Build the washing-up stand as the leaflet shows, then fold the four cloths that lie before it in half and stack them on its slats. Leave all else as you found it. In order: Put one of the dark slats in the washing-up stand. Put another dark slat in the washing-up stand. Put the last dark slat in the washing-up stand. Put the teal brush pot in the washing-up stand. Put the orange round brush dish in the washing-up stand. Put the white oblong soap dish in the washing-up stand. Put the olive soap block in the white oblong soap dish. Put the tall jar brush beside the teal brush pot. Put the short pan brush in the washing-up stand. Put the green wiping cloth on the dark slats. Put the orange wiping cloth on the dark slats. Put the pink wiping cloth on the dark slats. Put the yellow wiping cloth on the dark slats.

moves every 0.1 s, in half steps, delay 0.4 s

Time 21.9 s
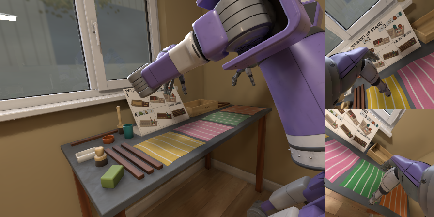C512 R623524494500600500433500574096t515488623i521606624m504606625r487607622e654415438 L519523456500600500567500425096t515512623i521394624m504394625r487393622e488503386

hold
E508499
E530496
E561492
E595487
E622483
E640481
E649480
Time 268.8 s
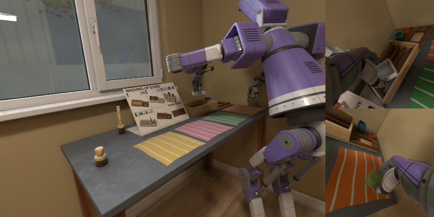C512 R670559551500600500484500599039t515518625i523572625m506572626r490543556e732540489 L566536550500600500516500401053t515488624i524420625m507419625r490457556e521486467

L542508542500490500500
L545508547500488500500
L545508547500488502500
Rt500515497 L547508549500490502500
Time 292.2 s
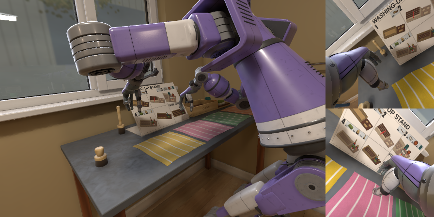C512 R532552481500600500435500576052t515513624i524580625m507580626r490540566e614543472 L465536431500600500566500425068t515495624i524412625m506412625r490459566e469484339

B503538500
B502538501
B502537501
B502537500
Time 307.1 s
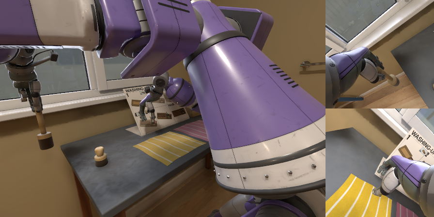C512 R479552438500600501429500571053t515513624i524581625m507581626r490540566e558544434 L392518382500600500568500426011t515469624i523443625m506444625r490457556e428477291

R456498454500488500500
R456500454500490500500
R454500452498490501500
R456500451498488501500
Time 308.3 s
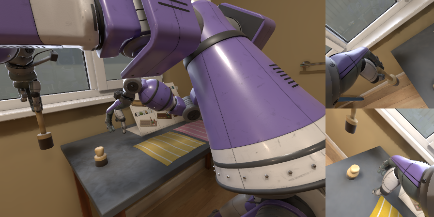C512 R449552407500600501413500550053t515513624i524581625m507581626r490540566e530539425 L392518382500600500568500426011t515469624i523443625m506444625r490457556e428477291

R471518469498492501500e473472502
R480526480e484480506
R492528491498498501500e493486511
R499524498e498490513
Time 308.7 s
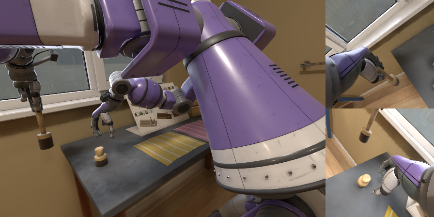C512 R439552397500600501409500542053t515513624i524581625m507581626r490540566e519530428 L392518382500600500568500426011t515469624i523443625m506444625r490457556e428477291

R500516500e499492511
R500508500
hold
hold
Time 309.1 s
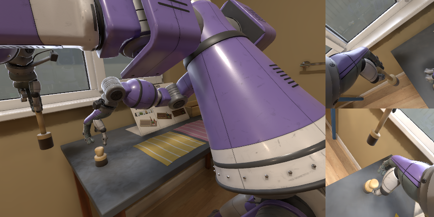C512 R434558392500600501408500539053t515513624i524581625m507581626r490540566e515525429 L392518382500600500568500426011t515469624i523443625m506444625r490457556e428477291

hold
hold
hold
R499498498
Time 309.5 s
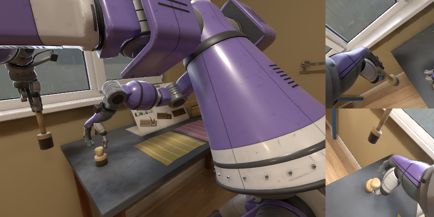C512 R434560392500600500408500539053t515513624i524581625m507581626r490540566e515524431 L392518382500600500568500426011t515469624i523443625m506444625r490457556e428477291

hold
R499500498
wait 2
R500502500e498494504
R500508500e496490508
R501516502e496490508
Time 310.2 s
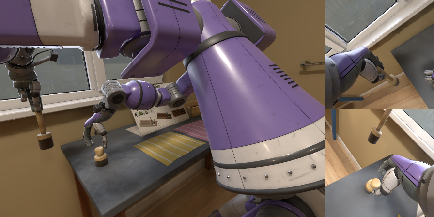C512 R434560391500600500408500539053t515513624i524581625m507581626r490540566e515524430 L392518382500600500568500426011t515469624i523443625m506444625r490457556e428477291

R501520502499500498500e500494506 Lm500503499
R500522503e503500503
R500524503
R501520502
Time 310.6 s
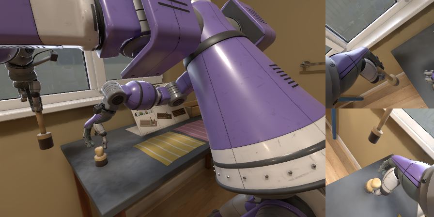C512 R434561391500600500408499539053t515513624i524581625m507581626r490540566e514523431 L392518382500600500568500426011t515469624i523443625m506444625r490457556e428477291

R501510502
R500504500
hold
hold
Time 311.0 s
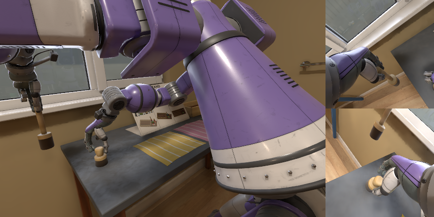C512 R434566392500600500408500539053t515513624i524581625m507581626r490540566e515522432 L392518382500600500568500426011t515469624i523443625m506444625r490457556e428477291

hold
Rt500505500i500495500m500495500
hold
Rt500505500i500495500m500494500
Rt500504500i500495500m500494500
Rt500504500i500495500m500494500
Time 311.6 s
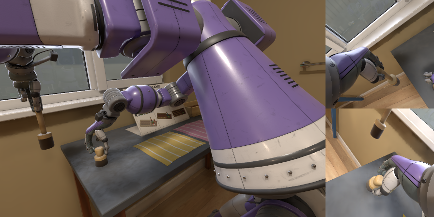C512 R434567392500600500408500539053t515513624i524581625m507581626r490540566e515523431 L392518382500600500568500426011t515469624i523443625m506444625r490457556e428477291

Rt500504500i500495500m500494500
Rt500504500i500495500m500494500
Rt500505500i500495500m500494500
Rt500505500i500495500m500494500
